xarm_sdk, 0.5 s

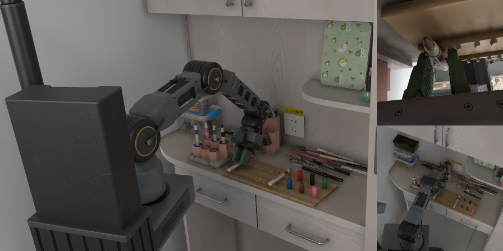R 513 -138 34, -53 22 -82, -39 -92 0, 23. Base. Camera -865 -592 776, 84 39 -38, 37 -92 -11
arm.set_servo_cartesian([513.5, -138.3, 34.2, 179.7, 35.0, -23.0])
arm.set_gripper_position(206)
base.move(0.0, 0.0, 0.0)

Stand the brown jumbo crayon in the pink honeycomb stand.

arm.set_servo_cartesian([513.1, -138.4, 34.4, 179.7, 35.0, -23.0])
arm.set_gripper_position(0)
base.move(0.2, 0.0, 0.0)
